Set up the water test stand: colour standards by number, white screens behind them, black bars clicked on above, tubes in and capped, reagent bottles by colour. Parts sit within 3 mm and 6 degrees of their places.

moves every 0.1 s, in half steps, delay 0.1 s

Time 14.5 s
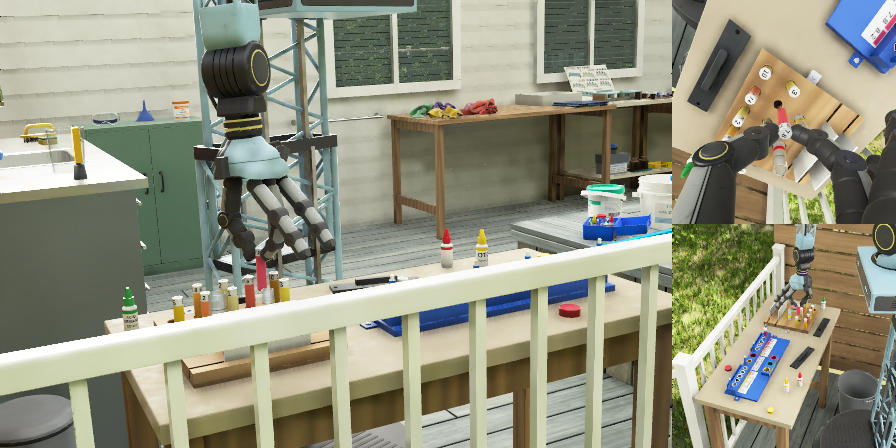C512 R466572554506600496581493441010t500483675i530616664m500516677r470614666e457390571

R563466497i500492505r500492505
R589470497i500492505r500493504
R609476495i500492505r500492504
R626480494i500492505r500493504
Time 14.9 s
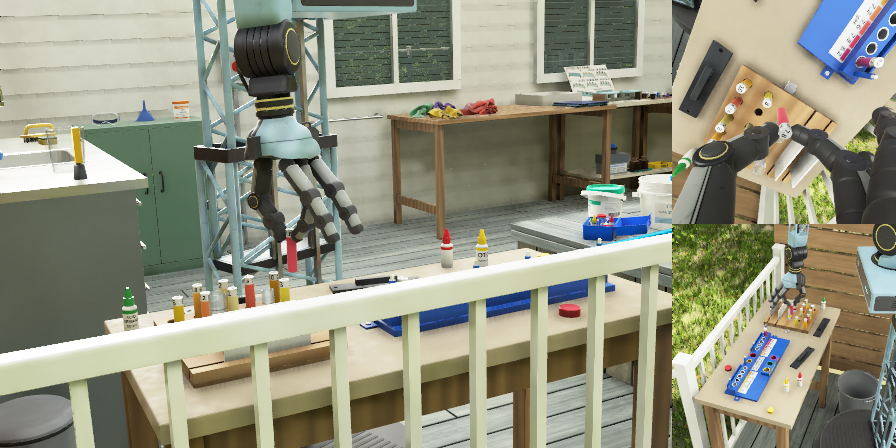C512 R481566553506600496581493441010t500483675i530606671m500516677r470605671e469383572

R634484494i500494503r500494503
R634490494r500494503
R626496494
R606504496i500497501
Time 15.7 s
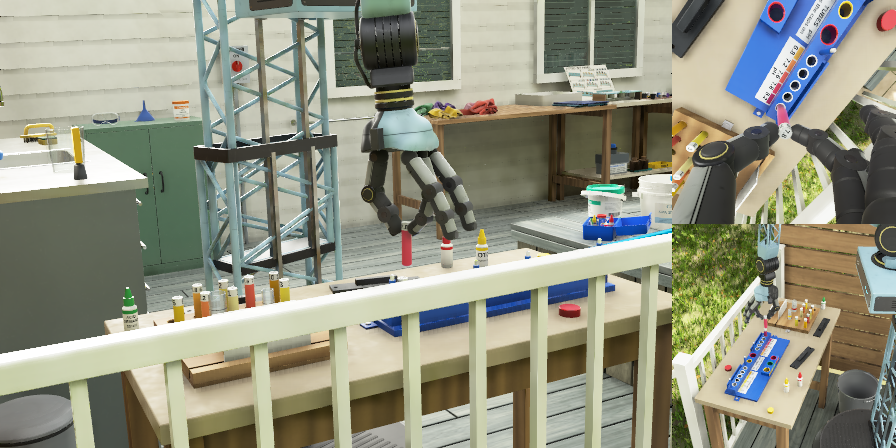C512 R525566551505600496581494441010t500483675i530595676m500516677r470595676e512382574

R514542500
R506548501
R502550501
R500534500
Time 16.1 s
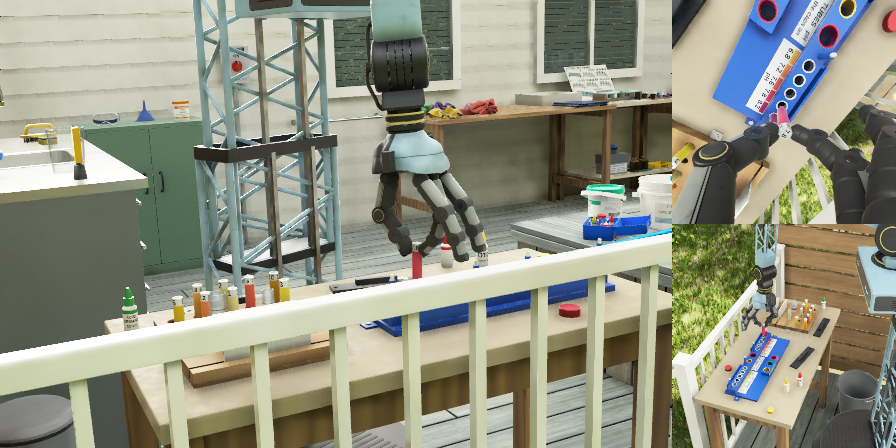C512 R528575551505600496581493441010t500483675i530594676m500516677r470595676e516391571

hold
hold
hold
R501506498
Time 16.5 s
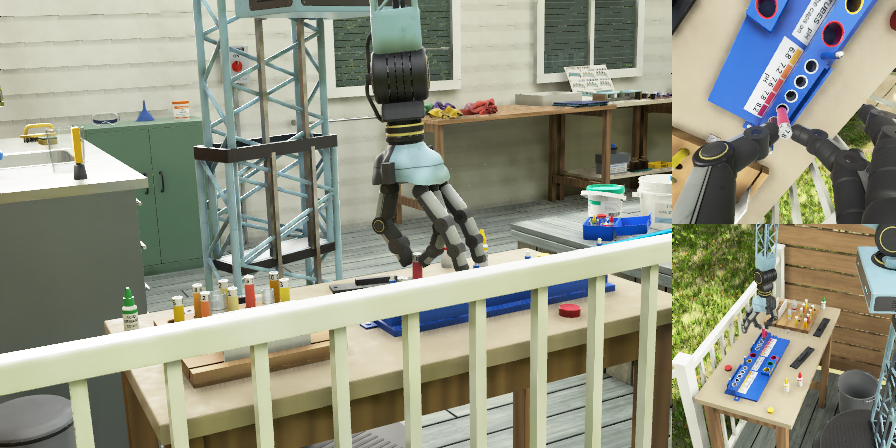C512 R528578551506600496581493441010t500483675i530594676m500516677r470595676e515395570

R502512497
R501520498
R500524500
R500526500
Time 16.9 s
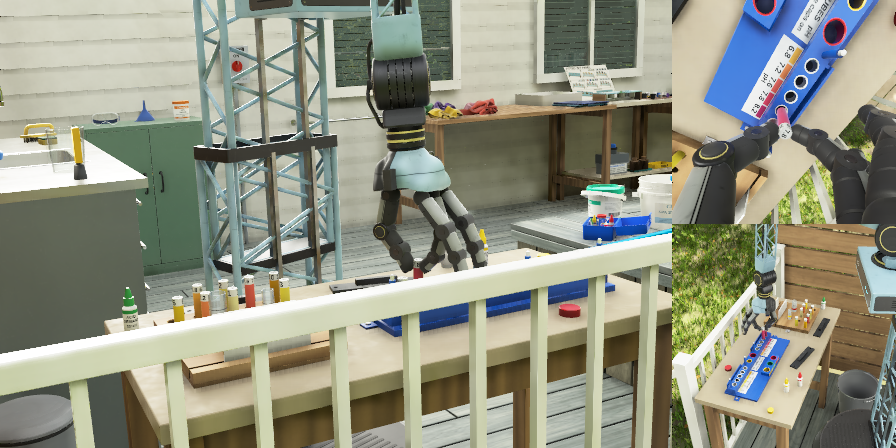C512 R528581551506600496581493441010t500483675i530594676m500516677r470595676e515397569

R500524500
R502516501
hold
R500500500
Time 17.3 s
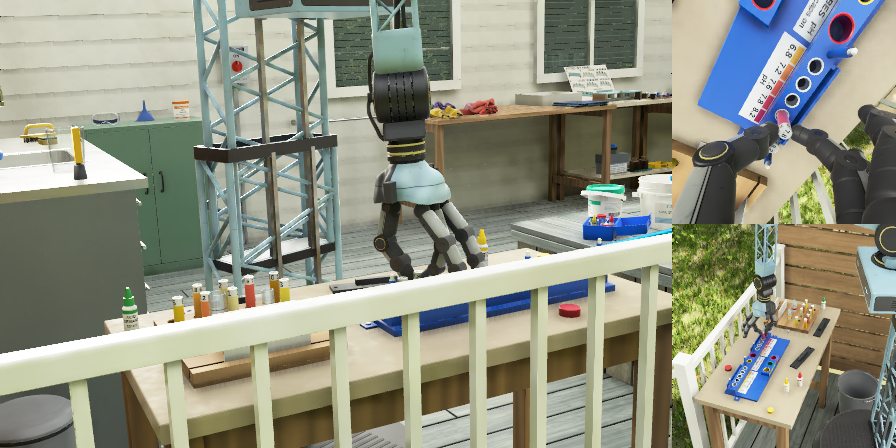C512 R528585551506600496581493441010t500483675i530594676m500516677r470595676e515402568

hold
Rt500507498m500489496
R499504502t500502499m500496499
R499506502t500499500m500501500
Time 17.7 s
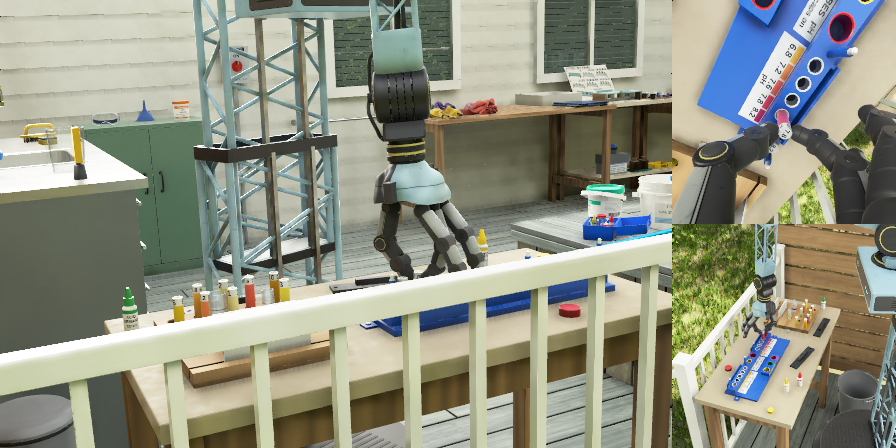C512 R528585551506600496581493441010t500483676i530594676m500516677r470595676e515402568

R500506500
R500504500t500499500m500501500
hold
R500496500t500497500i500502499m500503500r500502499
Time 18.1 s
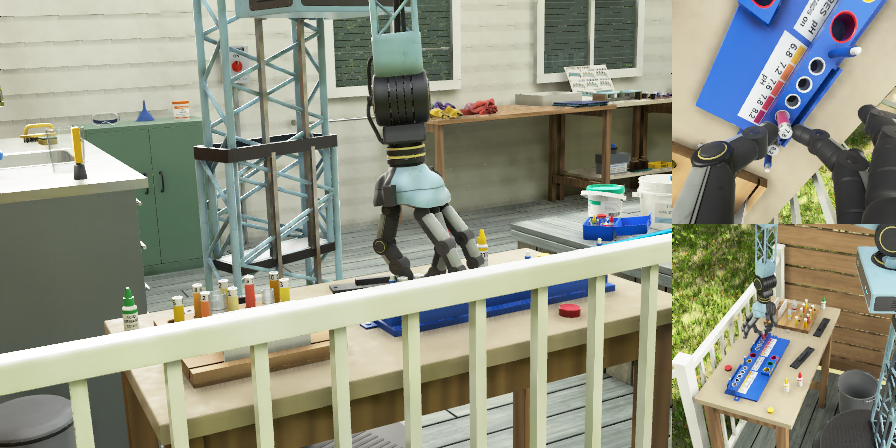C512 R528587551506600496581493441014t500481676i530594676m500518678r470595676e515403567

R500476500t500493500i500511495m500506500r500511494
R499458502i500520489r500517491
R488446504m500502500r500517490
R470446507t500498500i500515490r500515490
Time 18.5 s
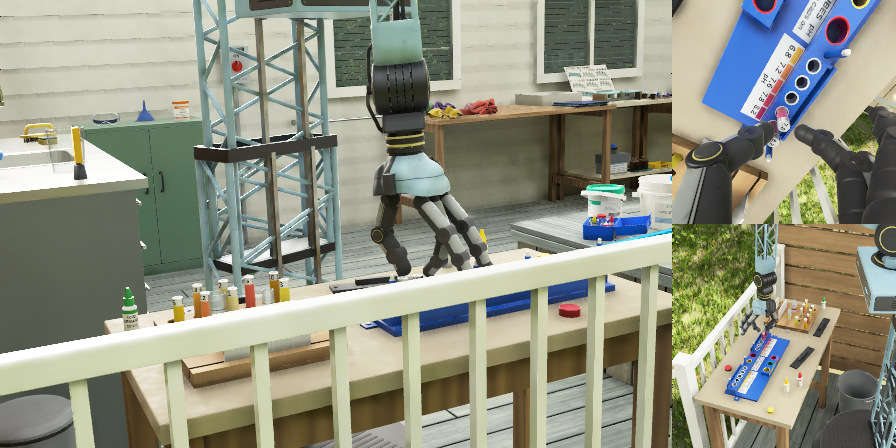C512 R528581551506600496581493441025t500476676i530608669m500523678r470607670e515399568

R439456511i500512492r500513490
R411470518500500500500i500510493r500510492
R386486523i500506495r500507495
R373498527
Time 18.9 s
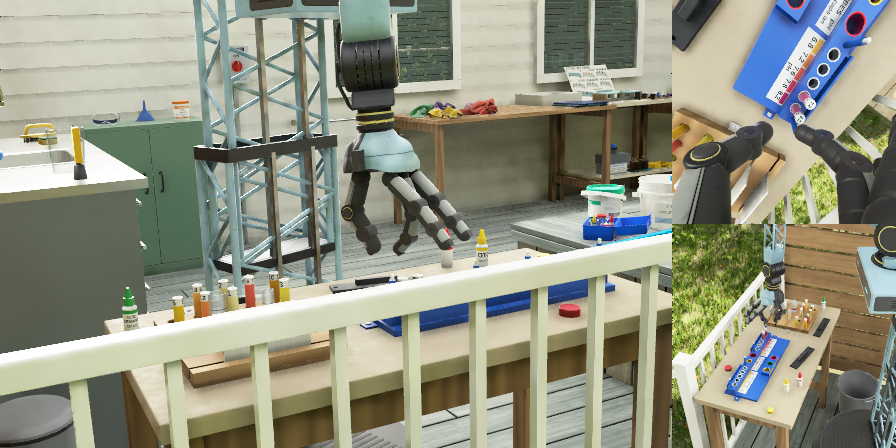C512 R514573554506600495581493442025t500475676i530623658m500523678r470622659e504389569

R367506528i500502498
R367510528i500504496
R367510528
R369512529
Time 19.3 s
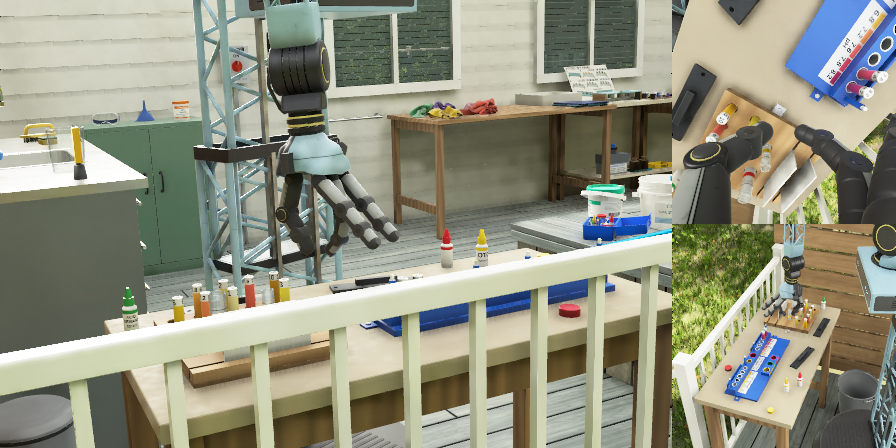C512 R486574560506600496581493442025t500475676i530622660m500523678r470624657e478389568

R377518527i500503497
R394526523
R427536516
R459542510500500500500i500503497
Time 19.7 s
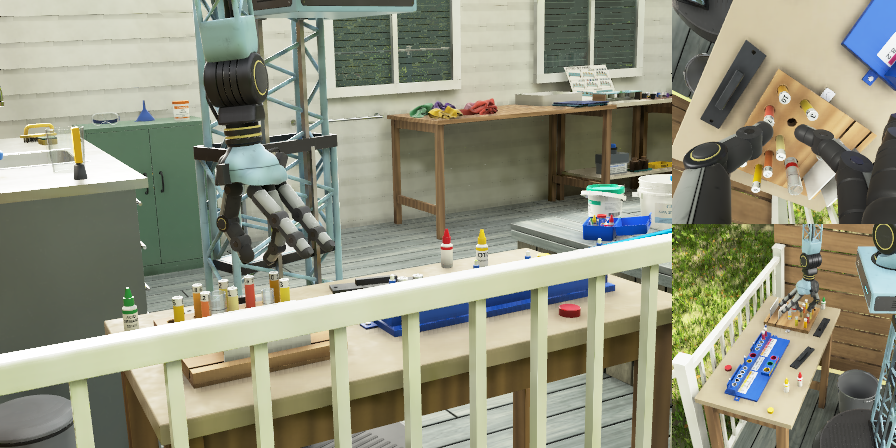C512 R462578565506600496581493442025t500475676i530621660m500523678r470624657e453393571

R485546505
R497544501
R500528500i500503497
hold
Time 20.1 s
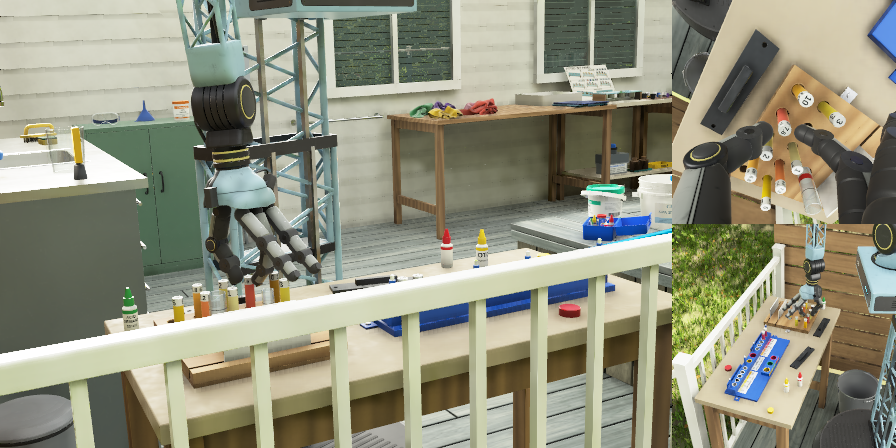C512 R459588565506600496581493442025t500475676i530620661m500523678r470624657e447402570

Ri500503497
Ri500503497
R503500499t500502500i500506495m500499500
Rt500505500m500495500
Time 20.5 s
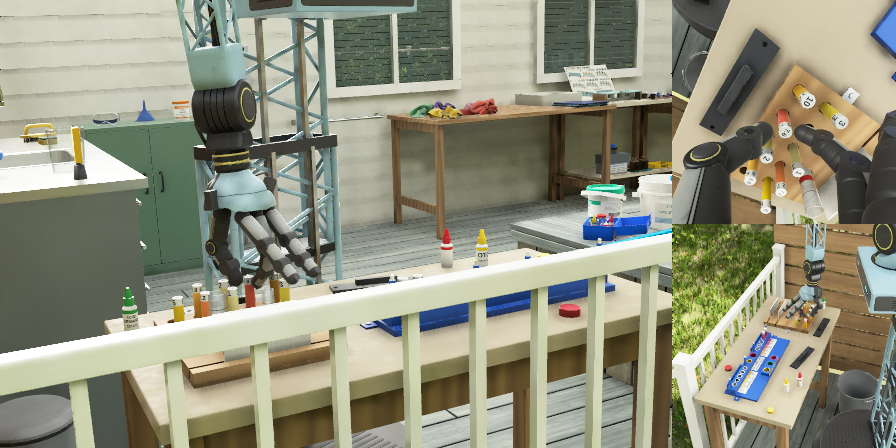C512 R459588565506600496581493442025t500475676i530618663m500523678r470624657e447403570

R502502501t500505500
Rt500505500i500503497m500495500
Rt500505500m500495500
Rt500505500m500495500
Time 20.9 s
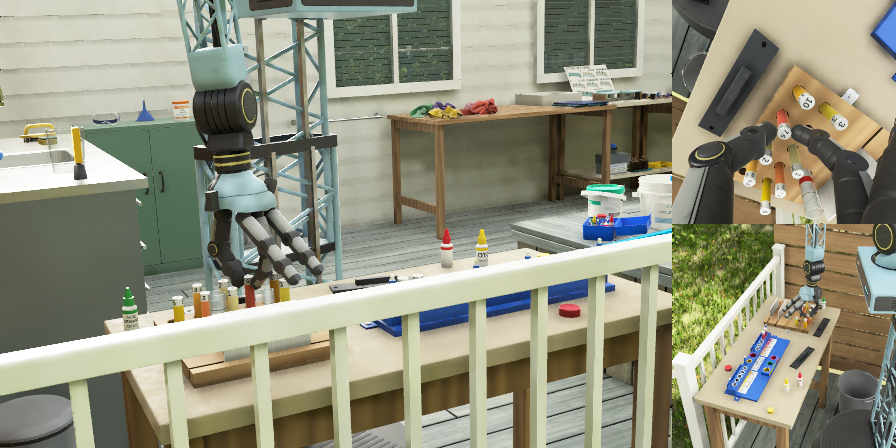C512 R459588565506600496581493442015t500480676i530624658m500518678r470624657e447404570

R502494501t500501500m500499500
R502474501t500504498i500498501m500494497r500499501
R501450498t500507497i500493506m500488495r500495504
R503436499t500509496i500492506m500485494r500493506
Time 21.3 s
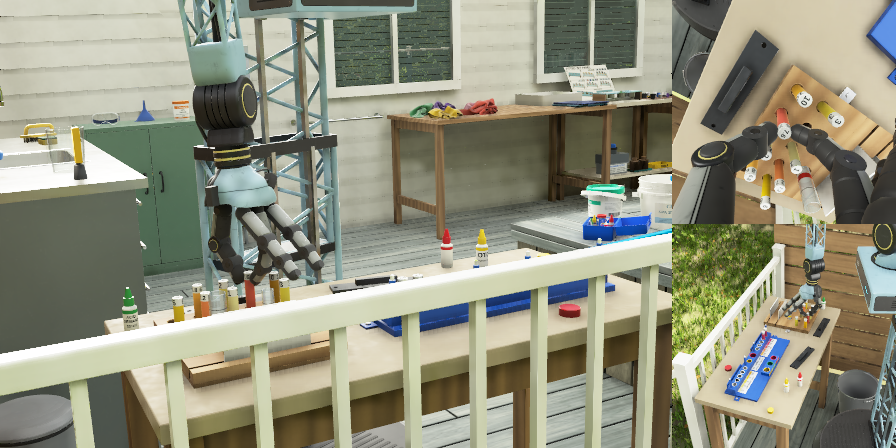C512 R459585565506600496581493442012t500481676i530623658m500516678r470624658e447402570

R507438500i500492506r500493506
R514448500t500510496i500492506r500492506
R526456495i500492505r500492506
R544462494i500492505r500492506
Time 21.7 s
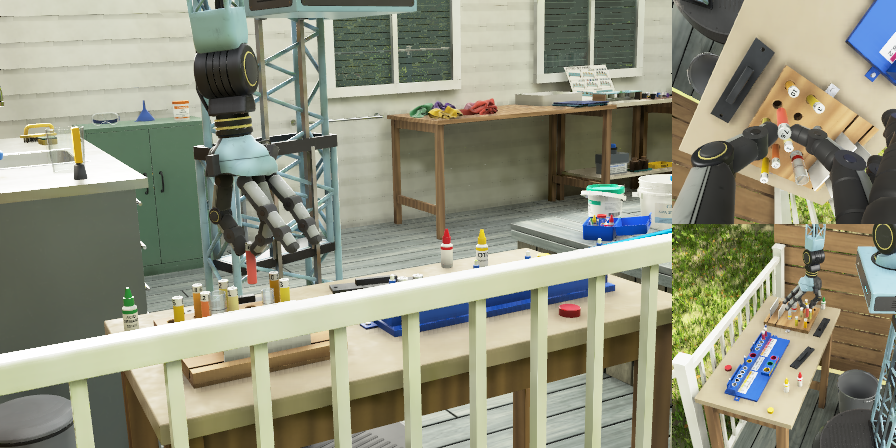C512 R461573565506600495581493442010t500482675i530613666m500516678r470615665e450389573

R560466490i500492505r500492505
R584472486t500509497i500492505
R607476484i500492504r500497502
R623482480i500492504r500496502
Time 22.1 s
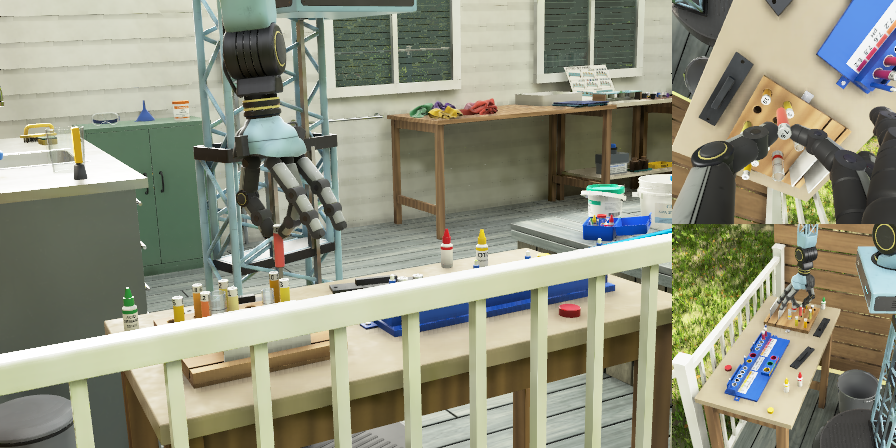C512 R475566563506600496581493441010t500482676i530603672m500516678r470605671e462382573

R630486480i500493504r500495502
R632490481i500495503r500497501
R633490479r500496502
R630492480r500494503
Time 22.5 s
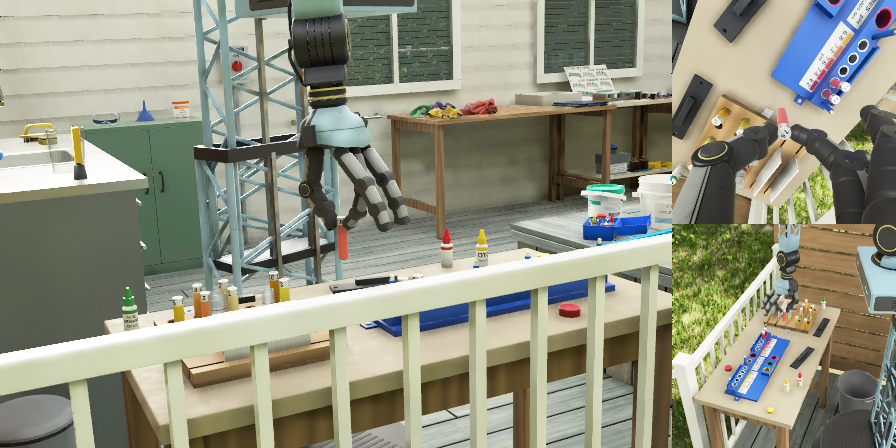C512 R502563559506600496581493441010t500482676i530596676m500516678r470601673e487379572

R623496480
R602504484
R581514487
R557522491
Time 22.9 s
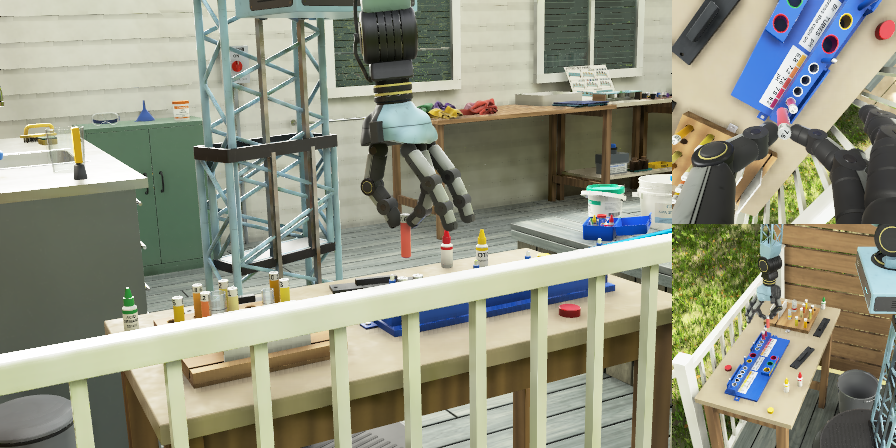C512 R526563555506600496581493441010t500482676i530595676m500516678r470596676e511380575

R541530495
R526536495
R514542500
R507548500
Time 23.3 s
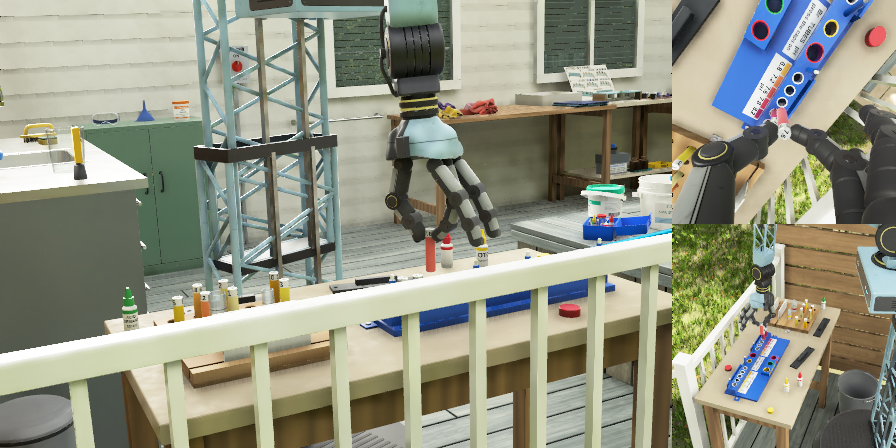C512 R534570554506600496581493441010t500482676i530595676m500516678r470596676e520386574

R502550501
R500532500
R500512500
hold
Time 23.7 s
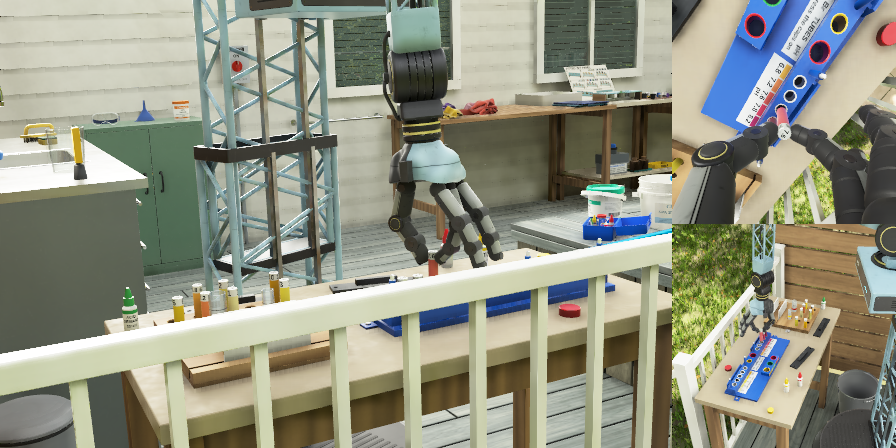C512 R535578554506600496581493442010t500482676i530595676m500516678r470596676e521395571

hold
R497506501
R497512501
R497520501
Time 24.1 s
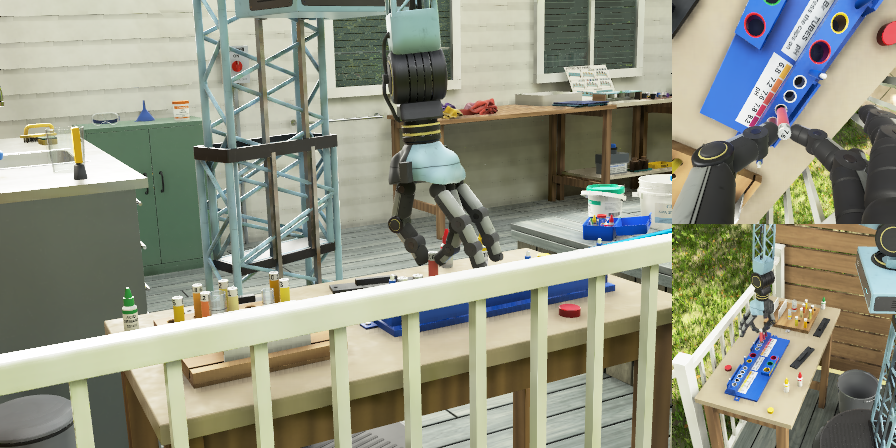C512 R535579554506600496581493442010t500482676i530595676m500516678r470596676e520395571

R500524500
R500526500
R500526500
hold
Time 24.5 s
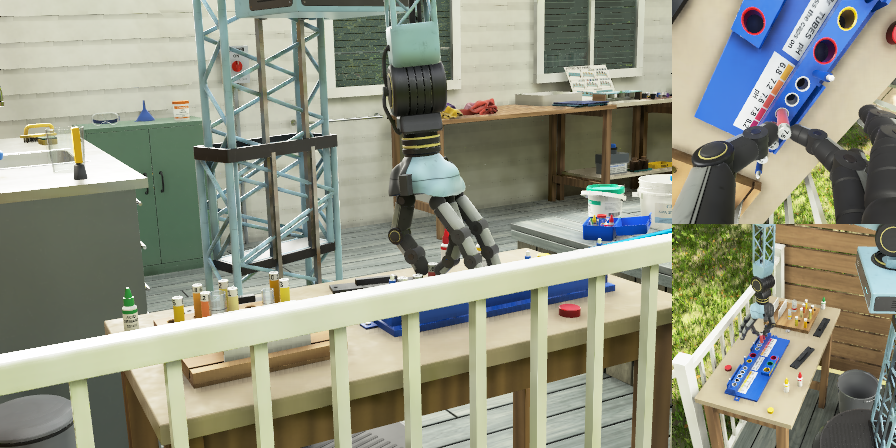C512 R534584554506600496581493442010t500482676i530595676m500516678r470596676e520400570

R498506499
hold
R500500500
Rt500507497m500489496r500499500
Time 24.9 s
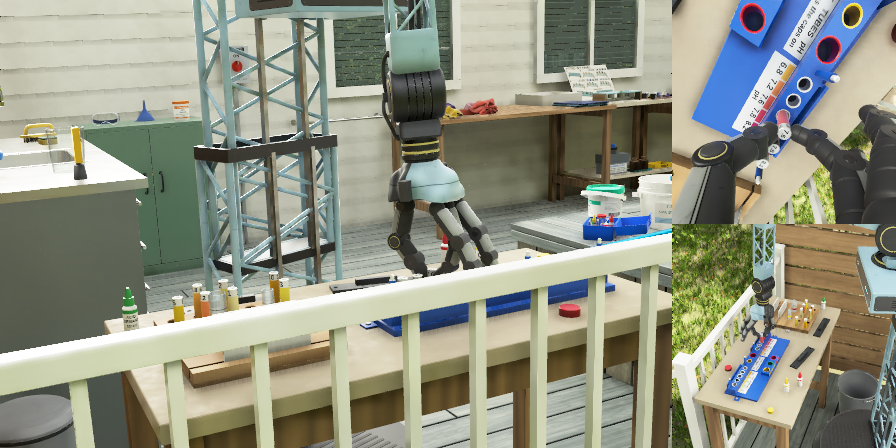C512 R534586554506600496581493442010t500482676i530595676m500516678r470596676e520402569

R500502500t500502499m500496499
R500506500t500499500m500501500r500501500
R500506500r500501500
R500504500t500499500m500501500
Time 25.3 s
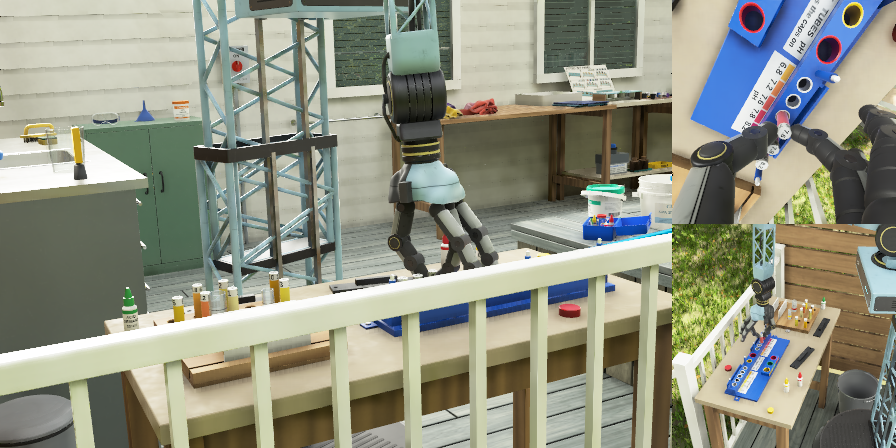C512 R534586554506600496581493442013t500481676i530595676m500517678r470596676e520402569

Rt500499500
R499496502t500497500m500503500
R500478500t500493500i500510495m500506500r500509495
R496456500t500495500i500518490m500505500r500517490
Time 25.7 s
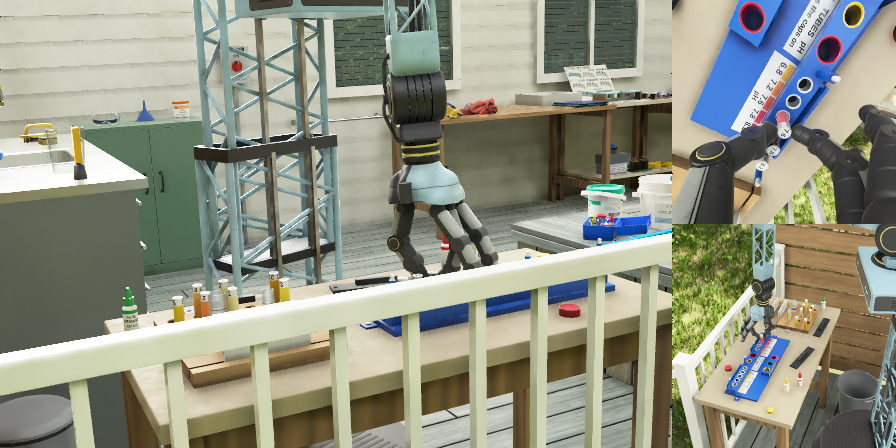C512 R534586554506600496581493442017t500479676i530595676m500519678r470596676e520403569

R480432497i500523486r500518489
R457418497500498500500r500516489
R420426492i500512491r500513490
R390448491502496501500i500507494r500510492
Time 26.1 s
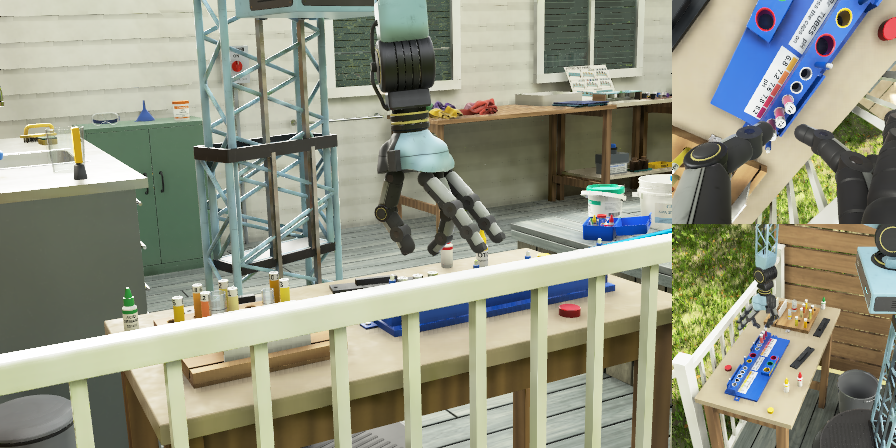C512 R529572553506600495581492442025t500475676i530618663m500523678r470616664e516391571

R373474489502496501500
R369490487502496501500i500502498r500503497
R369502487500496500500i500503497
R369508487500496500500r500501499
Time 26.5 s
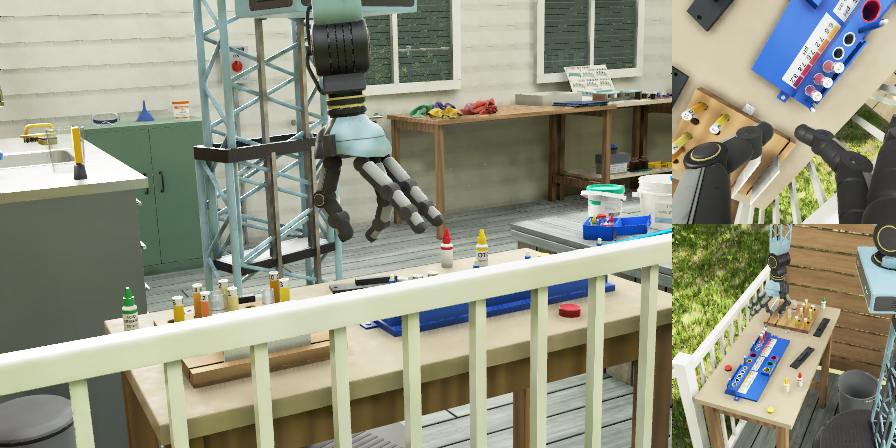C512 R502567551506600496583493445025t500475676i530622660m500523678r470623658e494383571

R366510487500496500500
R369510487500496500500i500504496
R369510487500496500500
R371512488500496500500
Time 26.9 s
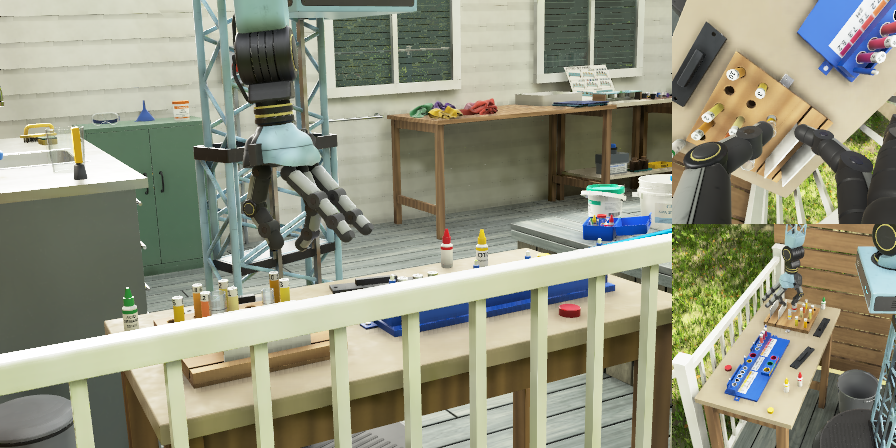C512 R475569548506600496585493447025t500475676i530622659m500523678r470625657e469385571

R372522486500496500500
R380538489500496500500
R408558492
R439572495499498502500
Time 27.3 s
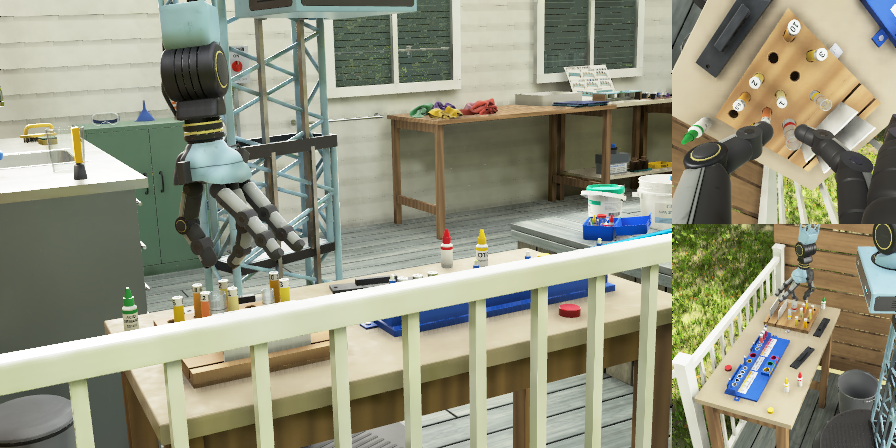C512 R449575545507600497586493450025t500475676i530622659m500523678r470624657e446392574

R473568497
R494552499
R502526501
R502508501
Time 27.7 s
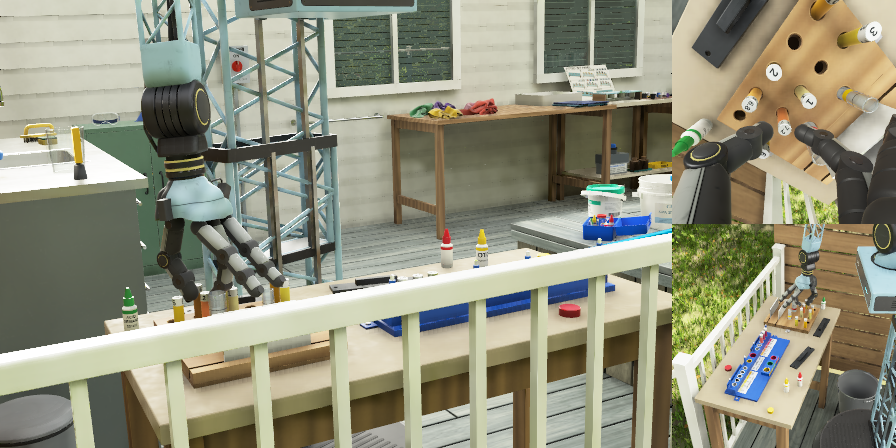C512 R444587545506600497587493451025t500475676i530622659m500523678r470624657e439405573

hold
hold
R502502501t500504500i500503497m500496500
Rt500505500m500495500
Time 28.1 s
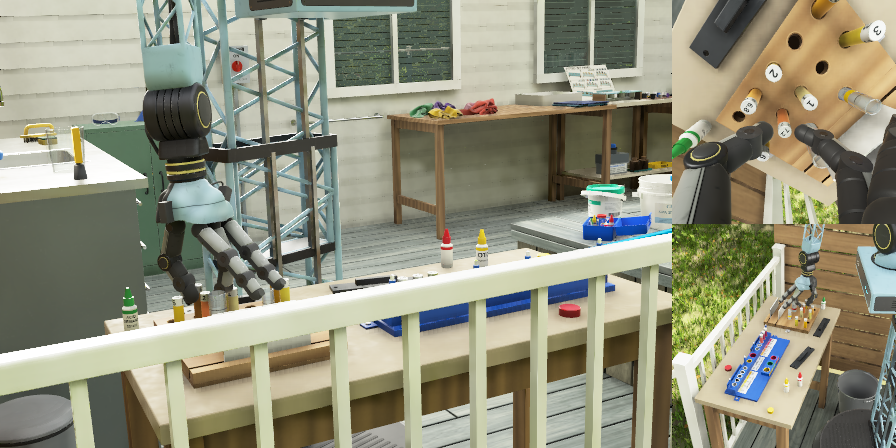C512 R444588545506600496587493450025t500475676i530622659m500523678r470624657e439406572

R502502501t500505500m500495500
Rt500505500i500503497m500495500
Rt500505500m500495500
R500496500t500505500m500495500
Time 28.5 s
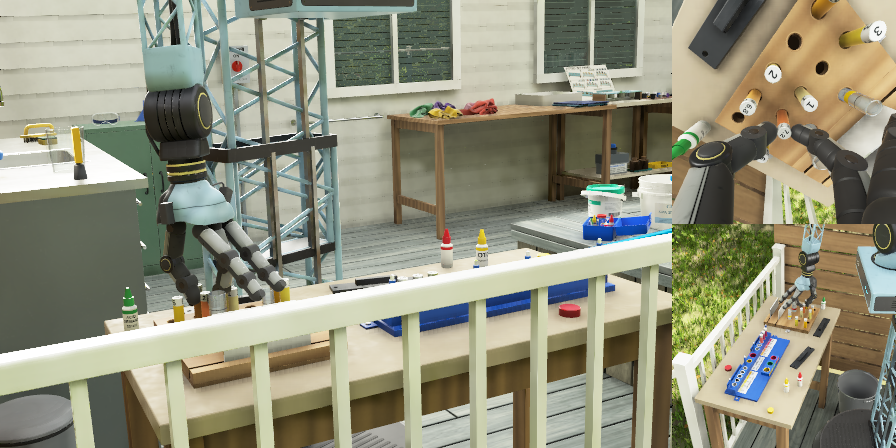C512 R444588545506600496587493450014t500480676i530621660m500517678r470624657e439406572

R500476500t500502499m500496498r500500501
R502452501t500505498i500501499m500490496r500496504
R506436501t500508496i500497502m500485493r500493506
R514432504t500509496i500493505r500493506
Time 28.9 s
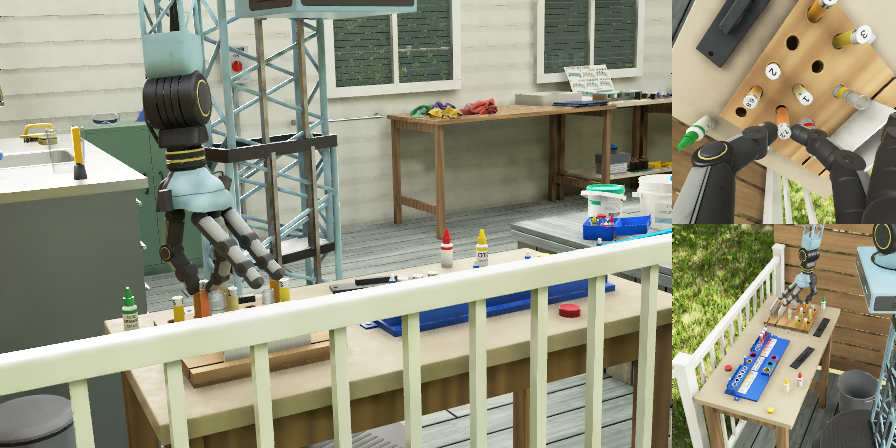C512 R444582545506600496587493450011t500481676i530620662m500516678r470623659e440401573

R522436502t500510496i500493505m500485494r500492506
R532442501i500496503r500492506
R546450505r500492506
R557454507i500501499r500492505
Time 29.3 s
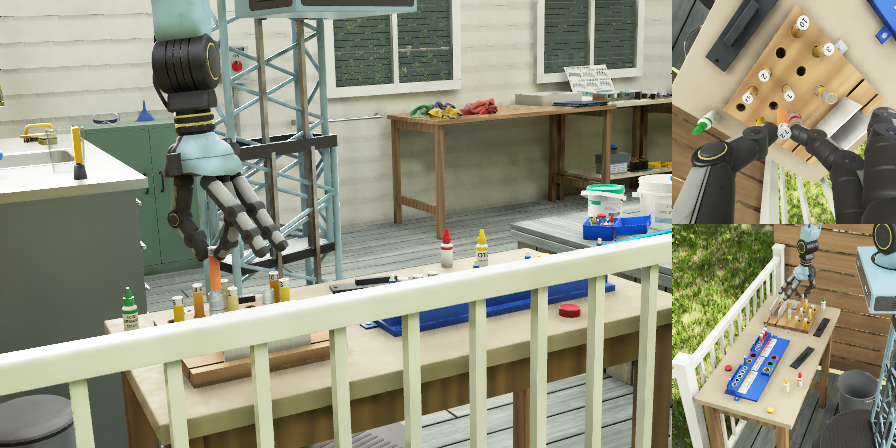C512 R450569545506600496587493450010t500482676i530607671m500515678r470613666e444389576

R569460510r500492505
R581466510r500492505
R600472513r500492505
R616480514
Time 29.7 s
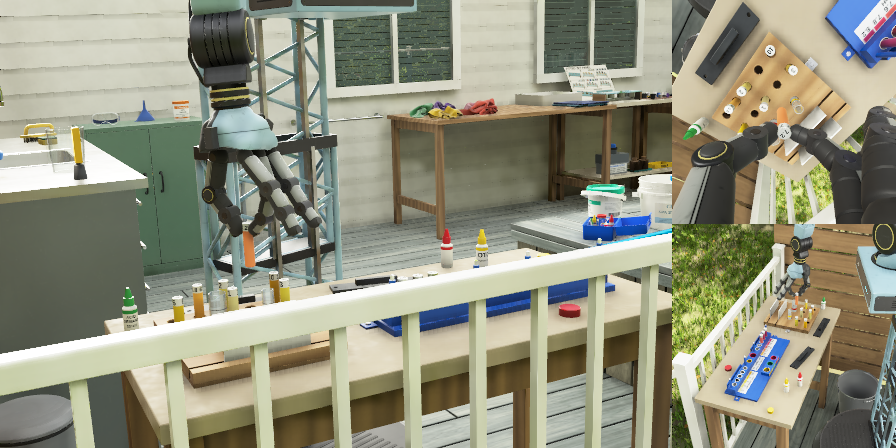C512 R465561547506600496587493450010t500482676i530604673m500515678r470604672e455380576

R625488515
R627496516
R630500515
R630502515
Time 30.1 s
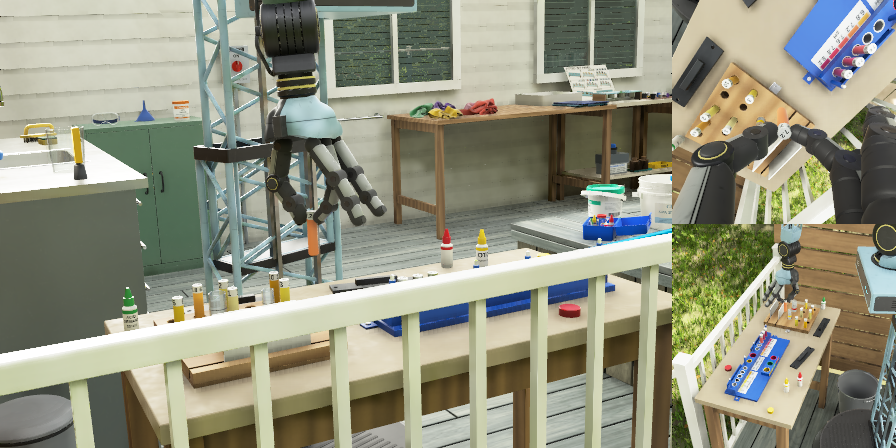C512 R491559551506600496587493450010t500482676i530603673m500515678r470599675e477376574

R630504515
R627506516
R623510515
R615514515
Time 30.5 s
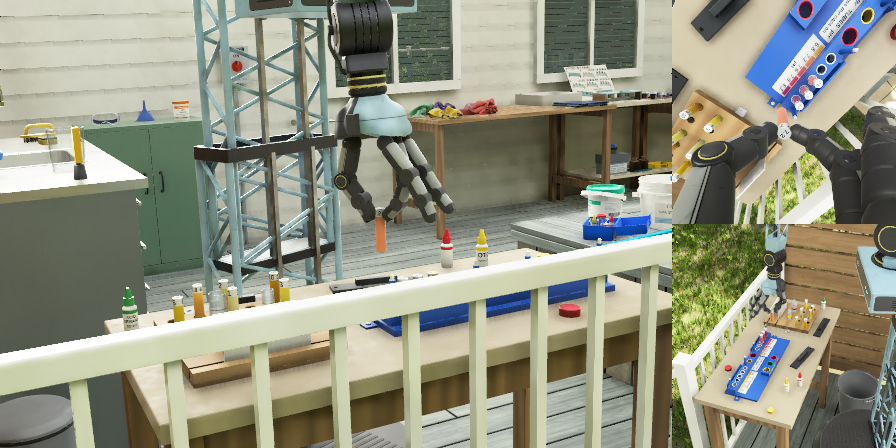C512 R517560554506600496587493450010t500482676i530603673m500515678r470599675e501377575

R596518513
R575524509
R553530505
R539534505
